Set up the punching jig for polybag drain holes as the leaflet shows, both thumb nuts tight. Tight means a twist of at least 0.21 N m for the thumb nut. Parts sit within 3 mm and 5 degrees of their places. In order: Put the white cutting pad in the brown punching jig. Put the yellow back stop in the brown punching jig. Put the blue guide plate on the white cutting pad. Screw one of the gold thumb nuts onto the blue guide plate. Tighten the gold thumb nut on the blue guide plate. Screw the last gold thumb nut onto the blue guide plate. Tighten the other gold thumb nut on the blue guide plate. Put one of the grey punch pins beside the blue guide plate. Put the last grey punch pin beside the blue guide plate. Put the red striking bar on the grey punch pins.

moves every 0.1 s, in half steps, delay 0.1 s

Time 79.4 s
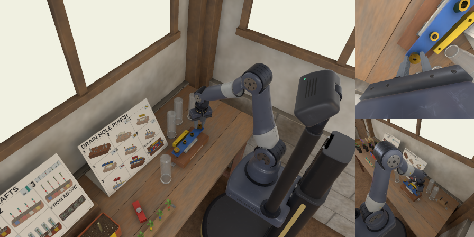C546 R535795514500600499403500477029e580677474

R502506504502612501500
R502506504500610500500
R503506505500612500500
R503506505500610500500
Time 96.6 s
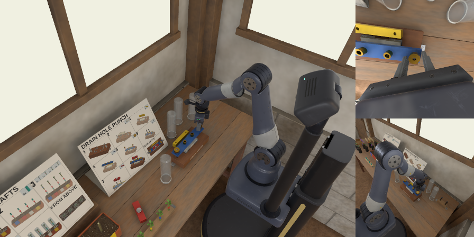C546 R535796514500600500512500599038e580677474

R501498498500396500500
R502500501500398500500
R502500501500396500500
R500500500500394500500
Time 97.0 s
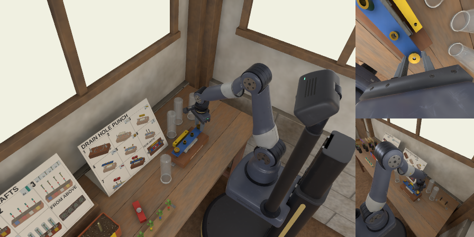C546 R535796514500600500439500579038e580677474

R501498498500396500500
R501498498500396500500
R503500500500396500500
R502500501500396500500
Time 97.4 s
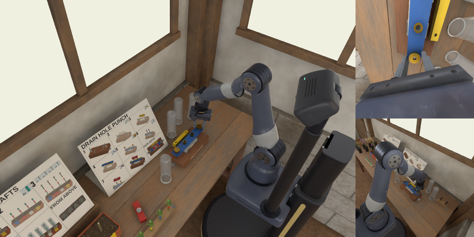C546 R535796514500600500401500513038e580677474

R500500500500398500500
R501498498500396500500
R503498500500396500500
R502500501500398500500
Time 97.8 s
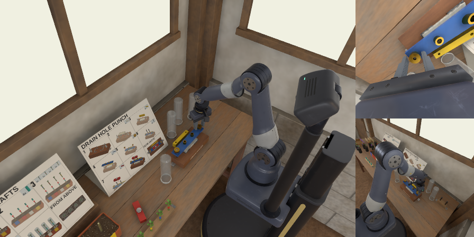C546 R535796514500600500421500438038e580677474

R500500500500396500500
R501500498500394500500
R503498500502396501500
R502498501502396501500
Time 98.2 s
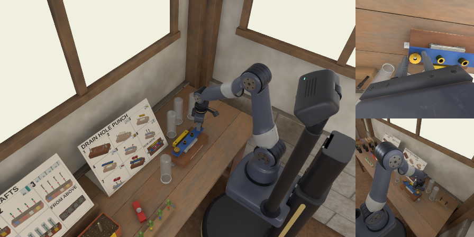C546 R535796514500600499488500401038e580677474

R502498501500396500500
R500500500500396500500
R501500498500398500500
R501500498501398498500
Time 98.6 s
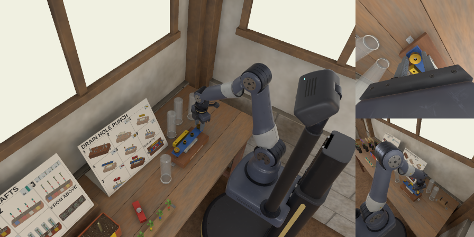C546 R535796514500600500569500427038e580677474

R502500501502394501500
R502498501502394501500
R503498500500398500500
R501500498500418500500
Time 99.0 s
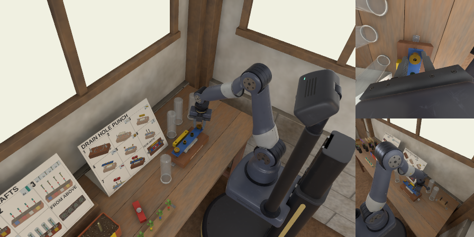C546 R535796514500600500599500487038e580677474

R500500500500460500500
hold
hold
R503498500500500500485
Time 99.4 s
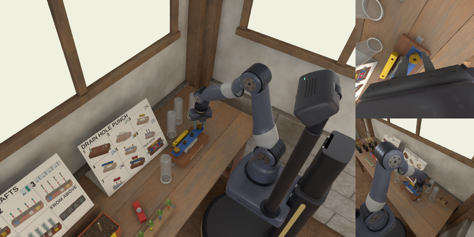C546 R535796514501600500597499524038e580677474

hold
hold
hold
R503500500
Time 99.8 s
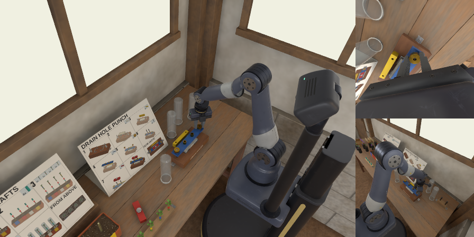C546 R535796514500600500597500525028e580677474

hold
R503500500500524500500
R503500500500566500500
R503500500500594500500
R503500500500604500500
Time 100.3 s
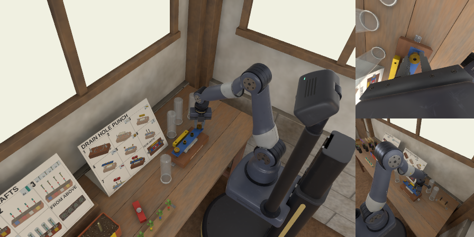C546 R535796514500600500600500492028e580677474

R502500501500602500500
R502500501500604500500
R502500501500606500500
R500500500500604500500
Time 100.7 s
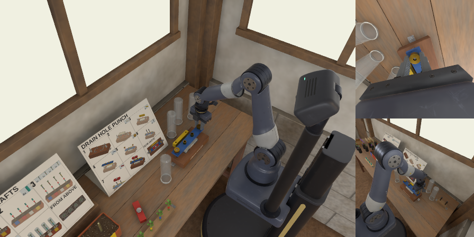C546 R535796514501600500565500424028e580677474

R500500500499602502500
R500500500499604502500
R500500503500604500500
R500500503500606500500
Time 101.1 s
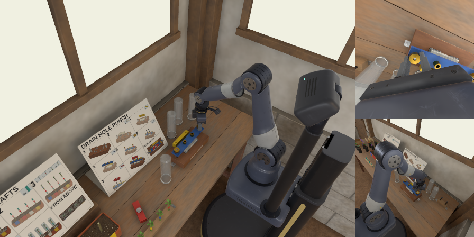C546 R535796514500600500483500401028e580677474

R500500503500604500500
R500500503500604500500
R500500503499604502500
R500500503499606502500
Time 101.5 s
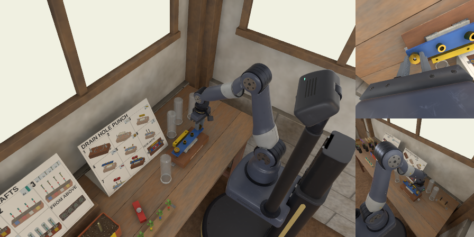C546 R535796514500600500419500442028e580677474

R500498503500606500500
R502498504500606500500
R502498504500604500500
R502498504500604500500
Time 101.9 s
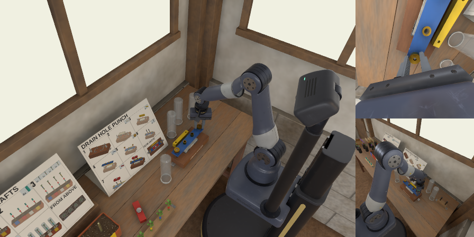C546 R535796514500600499400500507028e580677474

R502498504500604500500
R502498504500604500500
R502498504500604500500
R503498503500606500500
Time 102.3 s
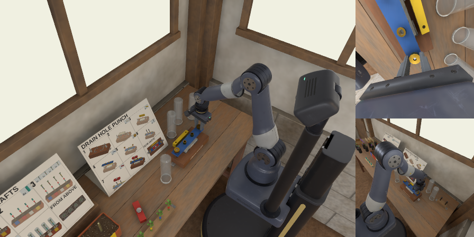C546 R535796514500600499435500576028e580677474

R505498504500602500500
R505498504500604500500
R503498503500604500500
R503498503498604499500
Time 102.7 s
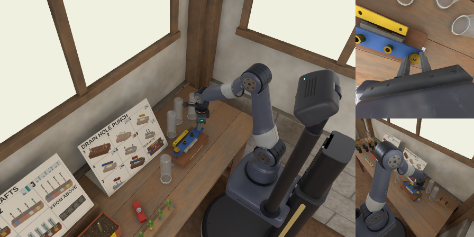C546 R535796514499600500518500598028e580677474

R503498503498580499500
R504498501500540500500
R504498501500510500500
hold
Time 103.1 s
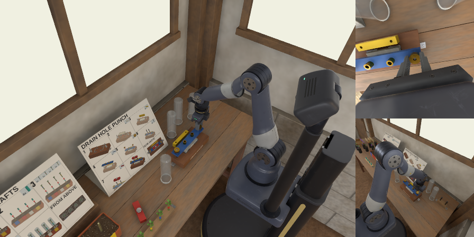C546 R535796514500600500552500586028e580677474

hold
R504498501500500500510
hold
hold
hold
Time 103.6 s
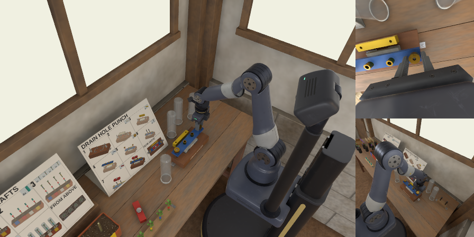C546 R535796514500600500552500585038e580677474

R500498500501476498500
R500498500501434498500
R500500500500404500500
R503500500500398500500
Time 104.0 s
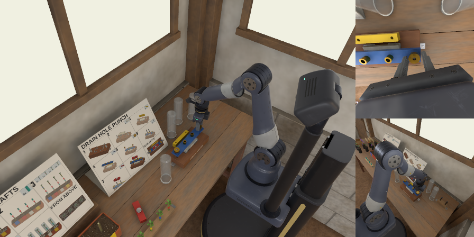C546 R535796514500600501531499595038e580677474

R503500500500396500500
R500498500500396500500
R500498500500396500500
R501500498500396500500
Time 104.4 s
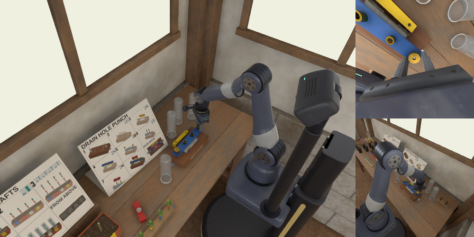C546 R535796514500600500455500590038e580677474

R503500500500396500500
R502500501500394500500
R502498501500394500500
R501500498500396500500
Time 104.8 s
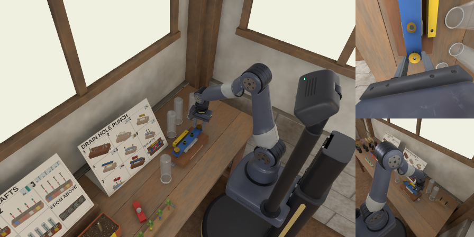C546 R535796514500600500402500522038e580677474

R501500498500396500500
R500500500500396500500
R502498501500396500500
R503498500500396500500
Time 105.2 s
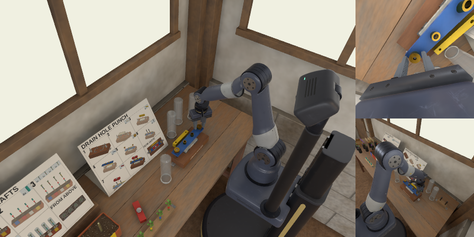C546 R535796514500600500411500455038e580677474

R503498500502396501500
R500500500502394501500
R500500500500396500500
R500500500500396500500
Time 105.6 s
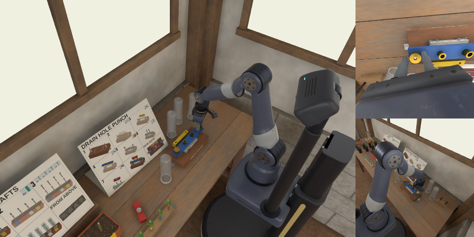C546 R535796514500600500469500405038e580677474

R503498500500396500500
R503498500501396498500
R502500501503398500500
R500500500502398501500
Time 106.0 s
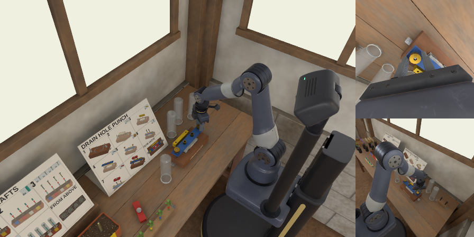C546 R535796514501600500545499411038e580677474

R501498498500420500500
R501498498500462500500
R502500501500490500500
hold
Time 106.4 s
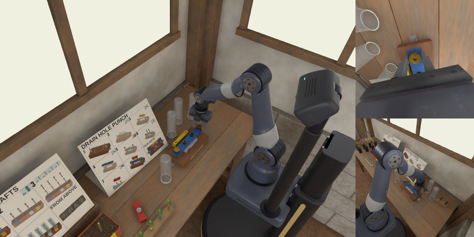C546 R535796514500600500586500448038e580677474

R501500498500500500485
R501498498
hold
hold
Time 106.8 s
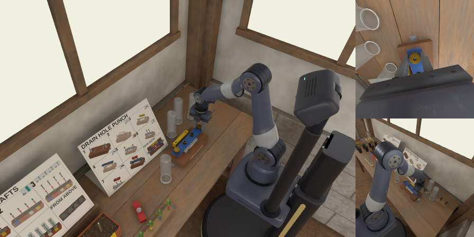C546 R535796514501600500586500449028e580677474

hold
hold
R502500501500526500500
R502500501500570500500
R502500501500600500500
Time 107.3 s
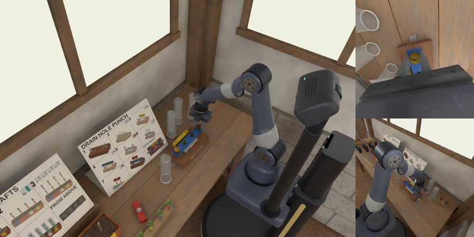C546 R535796514501600500577500436028e580677474

R502498501499608502500
R500498500499612502500
R502498501500610500500
R500498503500612500500
